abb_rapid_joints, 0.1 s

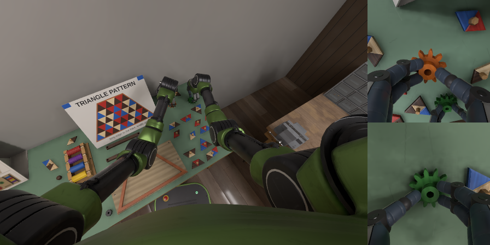R joints -2 33 56 18 -52 152, 727 -177 30, 0 1 -100, -92 -39 0, 22, tips 0 -20 145, 12 20 146, -12 20 146. L joints -25 31 69 -15 -63 -156, 670 -28 88, 0 0 -100, 100 -7 0, 15, tips 0 17 145, 12 -15 146, -12 -15 146. Torso joints 650. Base. Camera 100 -12 838, 48 -8 -88, -16 -99 0
T_ROB_R: MoveAbsJ [-1.5,33.1,55.9,17.8,-52.2,152.2], vmax, fine, tool0;
T_ROB_R: g_MoveTo 22.4;
T_ROB_R: Set_thumb [0.0,-19.8,144.8];
T_ROB_R: Set_index [11.5,19.8,146.2];
T_ROB_R: Set_middle [-11.5,19.6,146.4];
T_ROB_L: MoveAbsJ [-25.3,31.2,68.7,-15.4,-62.5,-156.1], vmax, fine, tool0;
T_ROB_L: g_MoveTo 15.3;
T_ROB_L: Set_thumb [0.0,17.3,144.5];
T_ROB_L: Set_index [11.5,-15.3,146.4];
T_ROB_L: Set_middle [-11.5,-14.8,145.9];
Set_torso [650.4];
Set_base [0.0,0.0,0.0];

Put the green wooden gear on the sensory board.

T_ROB_R: MoveAbsJ [-1.5,33.1,55.6,18.0,-51.6,152.0], vmax, fine, tool0;
T_ROB_R: g_MoveTo 14.9;
T_ROB_R: Set_thumb [0.0,-14.2,143.9];
T_ROB_R: Set_index [11.5,14.5,145.2];
T_ROB_R: Set_middle [-11.5,14.3,145.4];
T_ROB_L: g_MoveTo 0.0;
T_ROB_L: Set_thumb [0.0,7.1,140.6];
T_ROB_L: Set_index [11.5,-5.4,143.0];
T_ROB_L: Set_middle [-11.5,-6.8,142.9];
Set_base [0.0,0.1,0.0];
